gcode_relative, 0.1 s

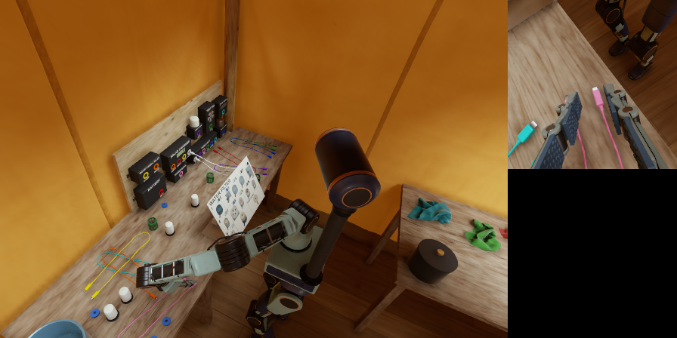R 392 288 85, -20 -52 -83, -93 36 -1, 35. Base. Camera -4 734 1271, 25 -70 -67, -91 -41 9

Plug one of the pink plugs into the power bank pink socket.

G91 G1 X0.0 Y-0.1 Z-10.7
